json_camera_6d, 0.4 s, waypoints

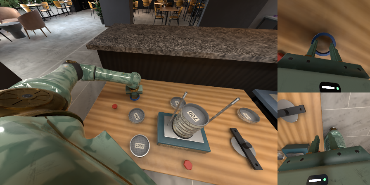R 455 311 264, 1 67 74, 1 74 -67, 30. L -31 24 705, 0 45 89, 100 -5 3, 40. Base. Camera 575, 0 -67 -74
{"right": {"position": [0.455, 0.311, 0.264], "rotation": [1.000, -0.011, 0.003, 0.010, 0.741, -0.672], "gripper": 0.030}, "left": {"position": [-0.031, 0.024, 0.705], "rotation": [-0.053, -0.891, 0.452, 0.999, -0.045, 0.028], "gripper": 0.040}, "base": [0.000, 0.000, 0.000]}

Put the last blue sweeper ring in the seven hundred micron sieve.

{"right": {"position": [0.455, 0.311, 0.264], "rotation": [1.000, -0.011, 0.003, 0.010, 0.741, -0.671], "gripper": 0.030}, "left": {"position": [-0.005, 0.029, 0.616], "rotation": [-0.038, -0.892, 0.451, 0.999, -0.035, 0.016], "gripper": 0.044}, "base": [0.000, 0.000, 0.000]}
